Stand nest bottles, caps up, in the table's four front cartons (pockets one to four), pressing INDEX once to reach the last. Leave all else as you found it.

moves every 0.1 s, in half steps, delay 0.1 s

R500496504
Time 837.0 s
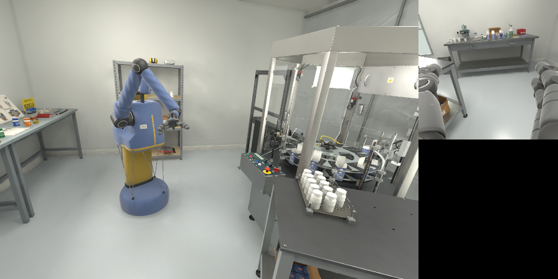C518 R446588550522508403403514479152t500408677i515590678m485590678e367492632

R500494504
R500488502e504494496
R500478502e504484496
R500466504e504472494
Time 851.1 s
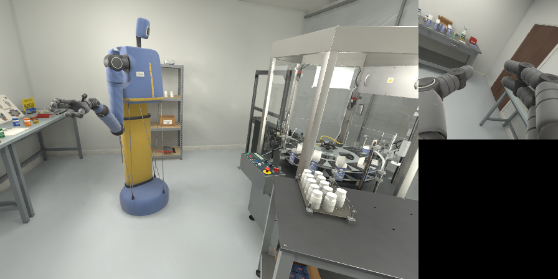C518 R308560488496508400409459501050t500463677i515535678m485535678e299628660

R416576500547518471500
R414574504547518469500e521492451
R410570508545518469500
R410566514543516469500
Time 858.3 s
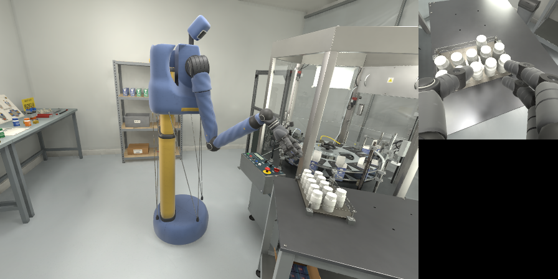C518 R623592481562565456442500418050t500463677i515535678m485535678e514624592

hold
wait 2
R506502492503506501500
R513508481506510504500
R515514468509514508500
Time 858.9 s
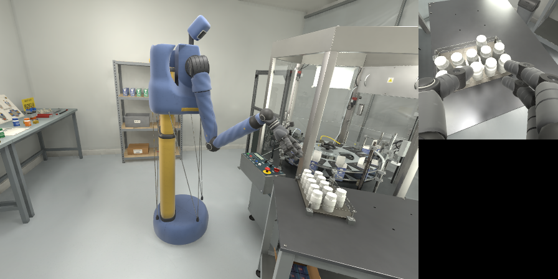C518 R624592481561565455441500419050t500463677i515535678m485535678e511624587

R518516465511518509500
R523520461514520510500e474472357
R528522455516522512500
R532524450517526513500
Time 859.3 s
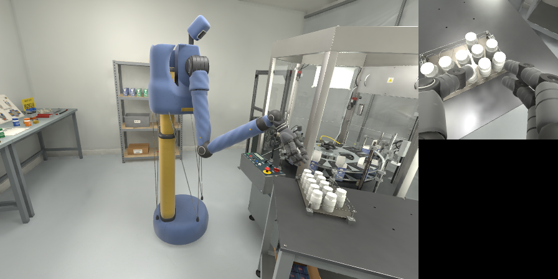C518 R628597473551572453431502428050t500463677i515535678m485535678e499621552

R535526447517528513500
R535528445519528513500
R533530445519528513500
R530536448517526513500
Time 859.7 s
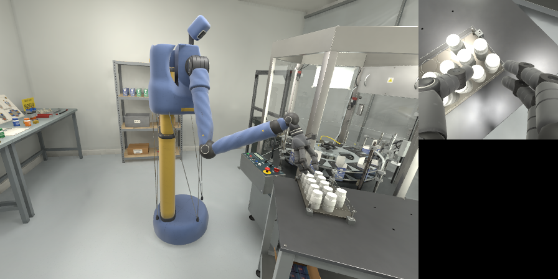C518 R635604461534582454417502444050t500463677i515535678m485535678e506610529

R523552455516522512500
R517560467516516510500
R508552485508510506500
R501534496503504503500
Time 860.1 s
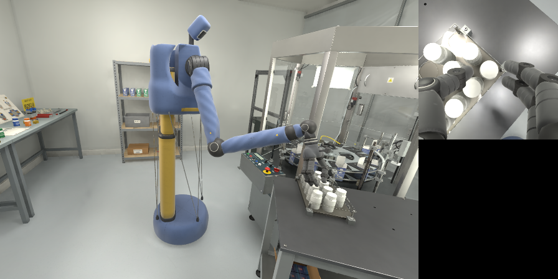C518 R640617450517590461408500460050t500463677i515535678m485535678e519604524

R496514501
R497500503
hold
hold
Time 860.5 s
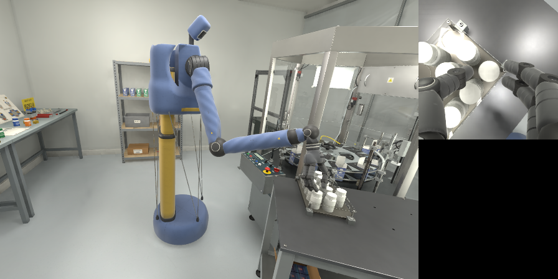C518 R640620450516591461408500461050t500463677i515535678m485535678e519604525

hold
hold
R497494503
R497492503
hold
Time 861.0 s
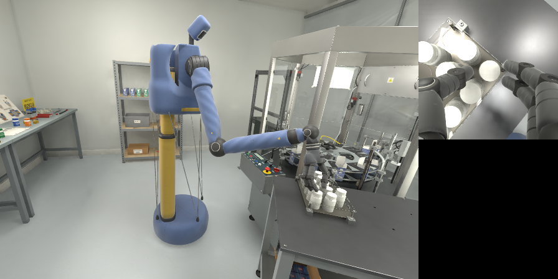C518 R641620451516591461408500461050t500463677i515535678m485535678e519604525

hold
R496498501
R497508499
R498518494499498498500
R499524496
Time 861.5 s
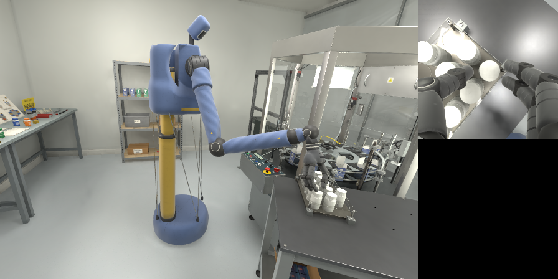C518 R640621450516591461408500461050t500463677i515535678m485535678e519604525

R500524500t500505500i500496500m500496500
R498516501i500495500m500495500
R496510501t500506500i500495500m500495500
Rt500505500i500495500m500495500
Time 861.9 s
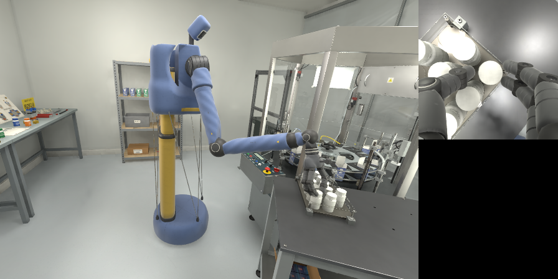C518 R641627450517591461408500460042t500468677i515532678m485532678e519606529

Rt500505500i500495500m500495500
Rt500506500i500495500m500495500
Rt500503499i500499499m500499499
R498494501t500506498i500496499m500496499
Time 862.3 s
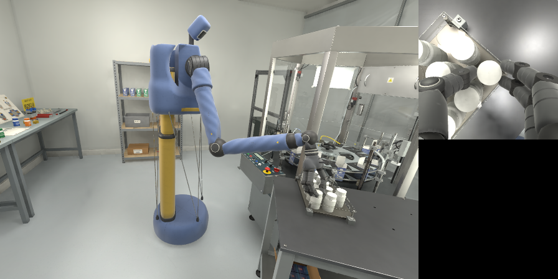C518 R641627450517590461408500460035t500471677i515529679m485529679e519606529

R498480501t500509497i500493498m500493498
R496460501t500510497i500492498m500492498
R496432501t500510497i500491498m500491498
R497410503497502499500t500510497
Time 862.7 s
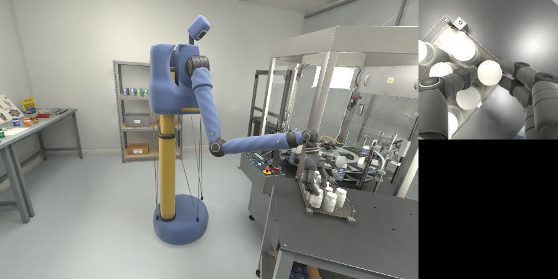C518 R641622450517590461408500460033t500472677i515528678m485528678e519604526

R495398512491498497500i500492498
R495402529487492494500
R489432563490484495500e478510503
R486466593494474496500e474534542
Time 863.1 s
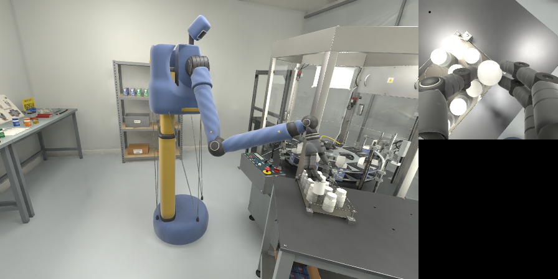C518 R640602453522587456410500457033t500472677i515528678m485528678e515601518

R483488609497470497500e473548566
R483494611499468496500e478548574
R485498610499468498500e480548580
R485498608497468499500e483546583
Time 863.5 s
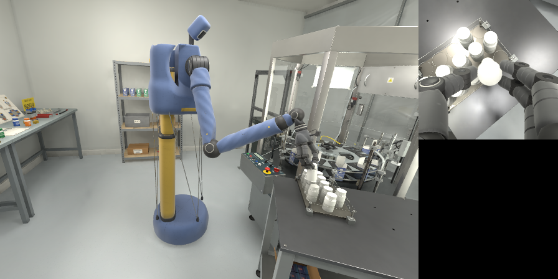C518 R638600473532585459420501440033t500472677i515528678m485528678e509608527

R485498608497470499500e484542585
R483498609499470496500e486540593
R485496608499468496500
R487496609499468498500
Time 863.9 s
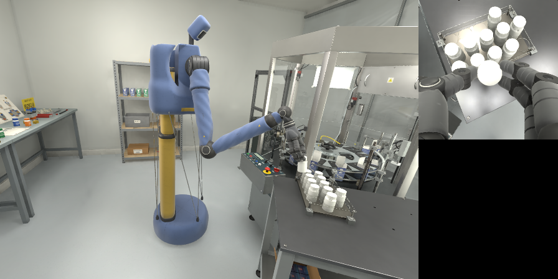C518 R636600496542584465435501424033t500472677i515528678m485528678e504617543

R492496610499468498500
R495498609499466498500
R499498608498464501500
R504498608498464501500
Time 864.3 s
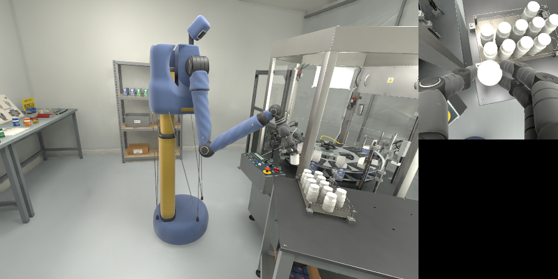C518 R635600520550583476456501410033t500472677i515528678m485528678e502623563

R507498607501464502500
R509500606501464502500
R514498607499464503500
R517500604499464503500
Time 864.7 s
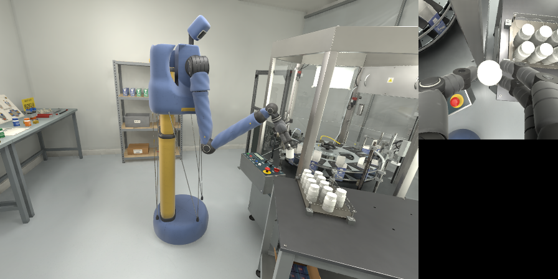C518 R637601546554584491485499401033t500472677i515528678m485528678e506626588

R520498601499462504500e539490595
R525500601499462504500
R526500601499462504500
R528500598500462506500
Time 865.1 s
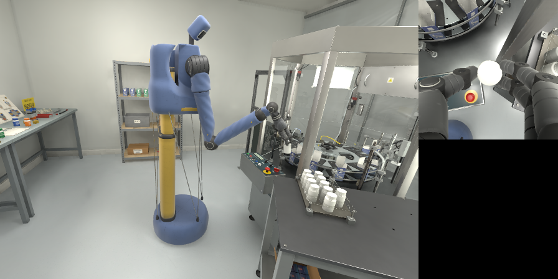C518 R642602568552585505512498401033t500472677i515528678m485528678e512623605

R528498598500464506500
R529500596499464504500
R531500589499462503500
R534502579501462502500
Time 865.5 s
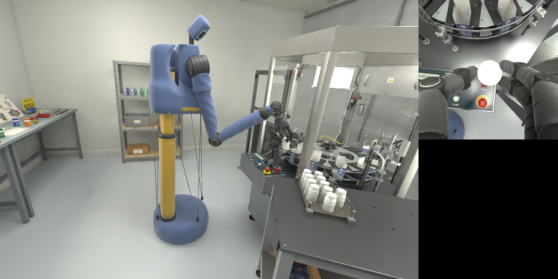C518 R649602589546587517539498408033t500472677i515528678m485528678e521620617

R539502567501462502500
R543504560498462501500
R545504548497462499500e554472529
R547506540497464497500e553474521
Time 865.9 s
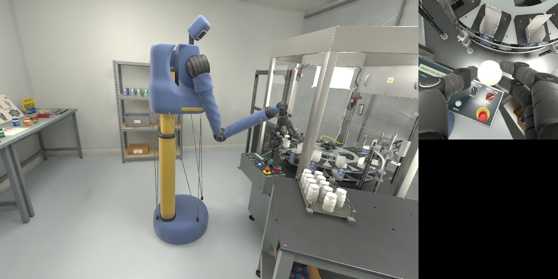C518 R658604603538588529563498423033t500472677i515528678m485528678e531613627

R549504528497464497500e556468524
R552506523496464495500e562462528
R554506518498464494500e562460524
R556508511498464492500
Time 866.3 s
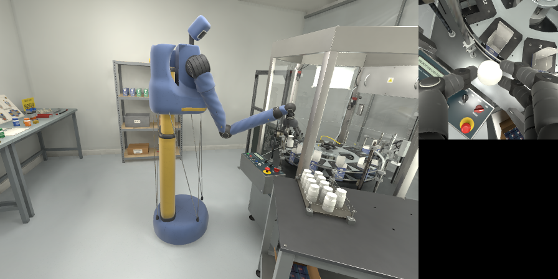C518 R669606609531588537582495443033t500472677i515528678m485528678e544606633

R559508502498464492500
R560510497498464492500
R558508496497466490500
R553506495495470491500
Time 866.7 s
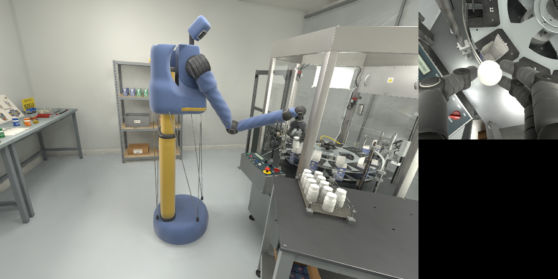C518 R682609609524587544594490467033t500472677i515528678m485528678e557597634

R539504496496476495500
R524500496499484496500
R510496499
R501496502
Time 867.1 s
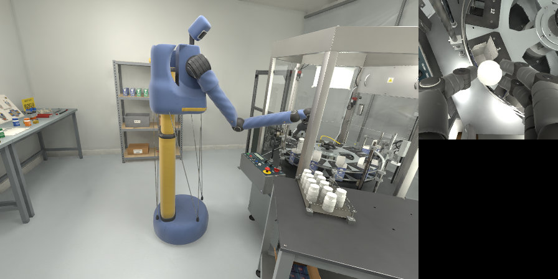C518 R690611608520587546598487482033t500472677i515528678m485528678e564593632

hold
R498496501499500498500
hold
hold
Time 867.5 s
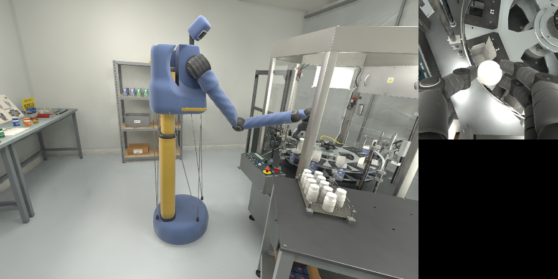C518 R691610608520586546598486483033t500472677i515528678m485528678e564592632

hold
R488500502496498499500
R481502506494494500500
R485506530494490502500
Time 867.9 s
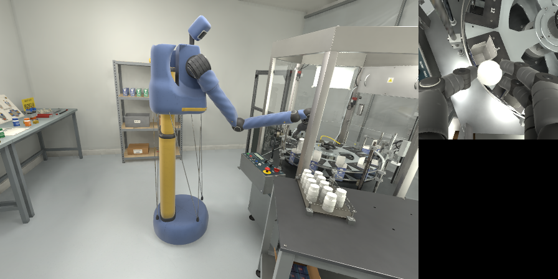C518 R689611609520588544598485485033t500472677i515528678m485528678e562594632

R496506554496488501500
R506508565497488503500
R516506562497488503500
R524506547498488501500
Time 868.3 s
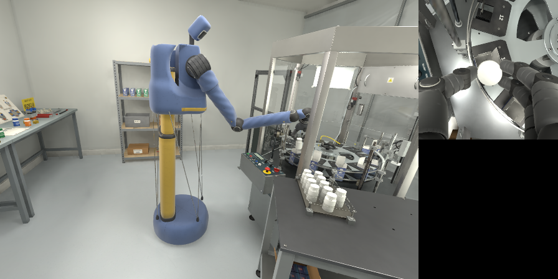C518 R690613619515589543599487493033t500472677i515528678m485528678e562594633

R523504532498490501500
R514508517500492500500
R501512508499492498500
R487520500499492498500
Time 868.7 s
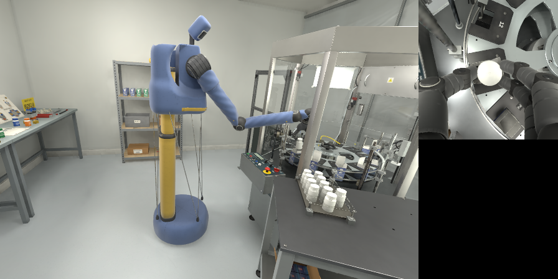C518 R694616625510590543599488501033t500472677i515528678m485528678e565591633

R479524499499492498500
R480526496497492499500
R482526497497492499500
R489530499496490501500
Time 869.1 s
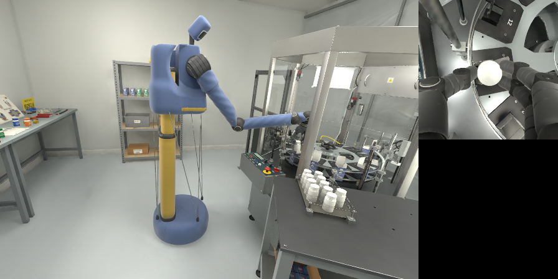C518 R690622624509590543599487508033t500472677i515528678m485528678e562593633

R494530502494490502500
R501532502492492502500
R502536506493492504500
R504534505493494504500
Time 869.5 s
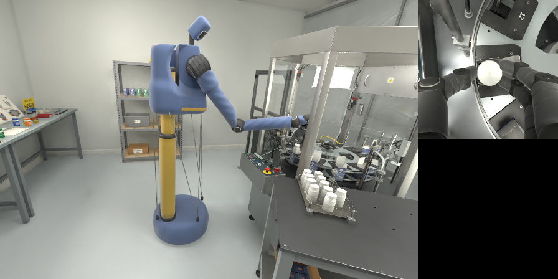C518 R690629624504592539598489514033t500472677i515528678m485528678e562595630

R503530503495496504500
R501522504497498503500
R499512503499500503500
R499504503
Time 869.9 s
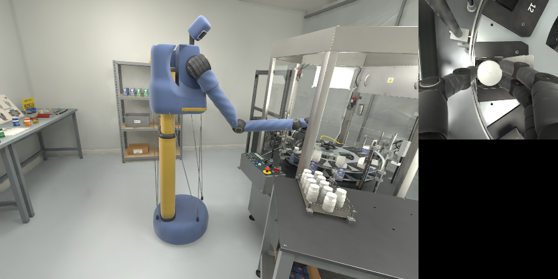C518 R691636625500593536598494517033t500472677i515528678m485528678e564595626

R498500501
hold
hold
hold
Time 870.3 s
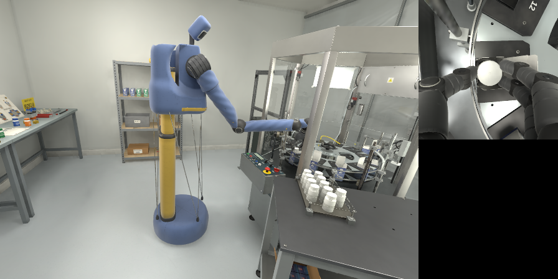C518 R691637625500593537598494517033t500472677i515528678m485528678e564595626

R496496501t500508498i500494499m500494499
Rt500503499i500498499m500498499
R494494500t500499500i500501500m500501500
R492492501t500498500i500502500m500502500
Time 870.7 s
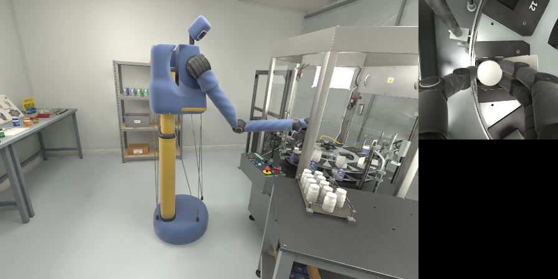C518 R691637625500593537598494517035t500471677i515529678m485529678e563595626

R492488501t500497500i500503500m500503500
R492482501500502500500t500496500i500504500m500504500
R492472501503510501500t500493500i500506500m500506500
R490464501506520504500i500504500m500504500
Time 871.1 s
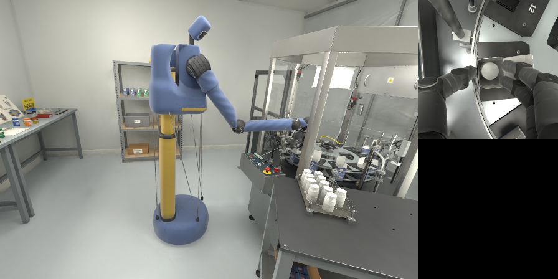C518 R689633624501593537599494514044t500466677i515533678m485533678e562595627

R489452504508528506500
R485444505508534506500
R479444500508536506500
R473452494506536506500
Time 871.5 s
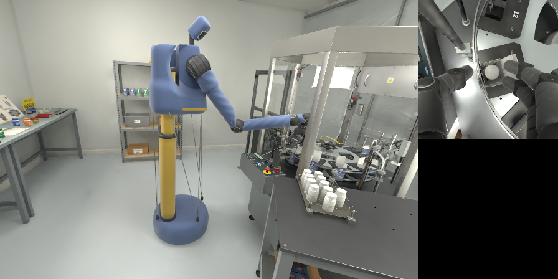C518 R687623625507591542599497490050t500463677i515535678m485535678e560596631

R463462489506538504500
R453472486505538503500
R443484479503538501500
R439488474500538500500
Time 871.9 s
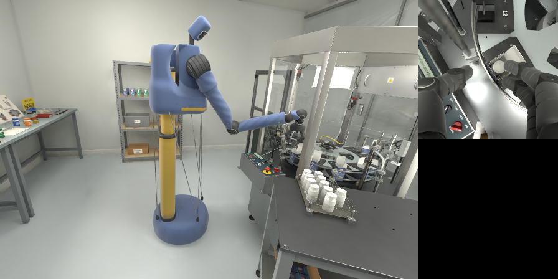C518 R678617621517589541592500462050t500463677i515535678m485535678e550602633

R438492472500538500500
R440492469502538499500
R440492465502536499500
R440492458500536500500
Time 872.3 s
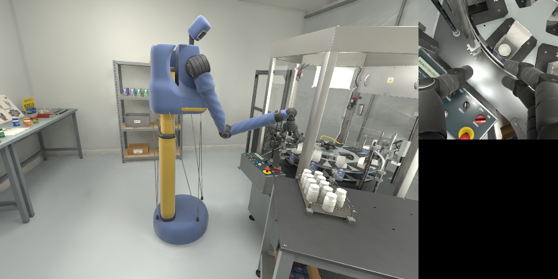C518 R666615614529589535578499437050t500463677i515535678m485535678e535611630

R445492453500538500500
R447492446502538499500
R449492441501538497500
R452490436501538497500e447526458
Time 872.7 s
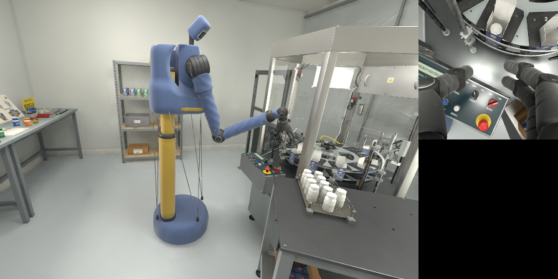C518 R655614602539588526557499418050t500463677i515535678m485535678e521619621

R453490427501538497500
R457490419501538496500
R459492412501538496500
R463492405501538496500
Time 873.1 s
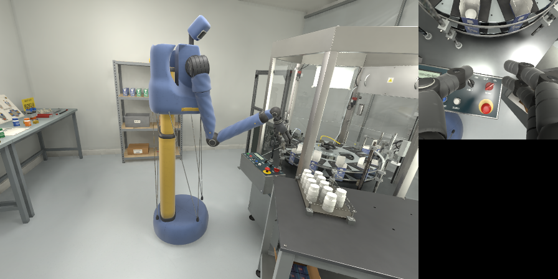C518 R647613587546587516535499406050t500463677i515535678m485535678e513622613

R465492400501538496500
R467490399500538494500
R467490397500538494500
R469488397498538494500
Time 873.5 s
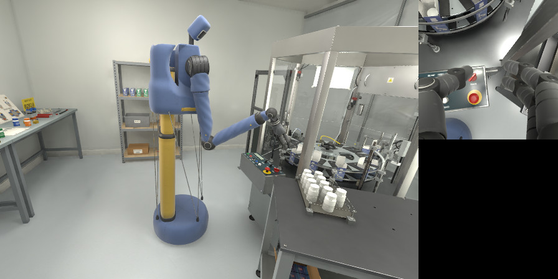C518 R639611562553585501504499400050t500463677i515535678m485535678e503626598

R473490397499538496500
R479492395501538497500
R484492394501538497500
R487492395500540500500
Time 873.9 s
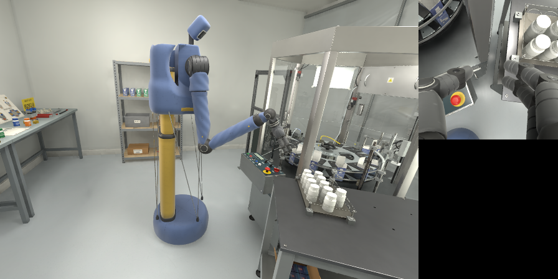C518 R635610539553584487476500403050t500463677i515535678m485535678e498626578

R493492395500538500500
R498492389502538499500
R505492393503538501500
R510492394503538503500
